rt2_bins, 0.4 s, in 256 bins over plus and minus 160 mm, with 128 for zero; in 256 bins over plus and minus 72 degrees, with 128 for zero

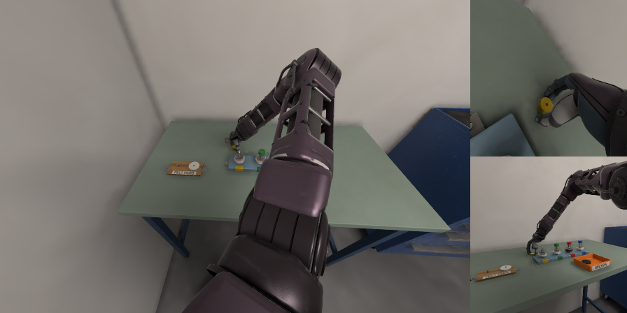R 356 -558 863, 0 0 -100, 76 -65 0, 37, tips 13 15 105, 20 64 105, 5 64 105, -8 34 55, -18 33 50. Base. Head -61 46. Camera 89 -74 1371, 34 -61 -72, -88 -48 0

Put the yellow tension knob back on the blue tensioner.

0 128 128 128 128 128 128 176 128 133 128 128 124 128 128 124 128 128 128 128 128 128 128 128 128 128 128 128
